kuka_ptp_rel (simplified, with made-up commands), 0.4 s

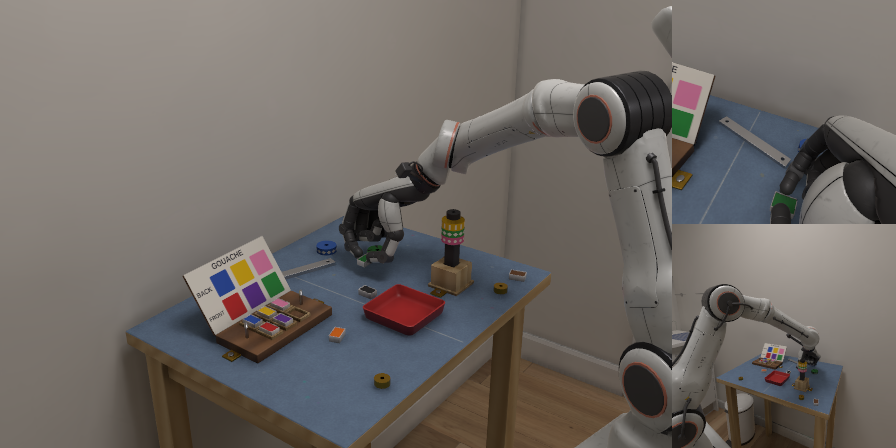R joints 13 19 99 34 45 -54, 702 3 32, -4 34 -94, 100 10 -1, 4, tips 24 46 155, 26 81 157, 9 62 95, -14 58 85, -31 57 77. Torso joints 340. Camera -340 874 739, 72 -56 -42, -62 -78 -3

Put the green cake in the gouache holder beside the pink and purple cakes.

PTP_REL {A1 -4.73, A2 -7.01, A3 8.91, A4 -6.14, A5 -15.43, A6 27.22}
GRIP(0.0)
SET_thumb({thumb_x 0.1, thumb_y 1.2, thumb_z 0.2})
SET_index({index_x 0.0, index_y -2.2, index_z -0.5})
SET_middle({middle_x 0.0, middle_y 1.0, middle_z -1.9})
SET_ring({ring_x 0.4, ring_y 1.8, ring_z -2.6})
SET_little({little_x 0.2, little_y 1.1, little_z -2.2})
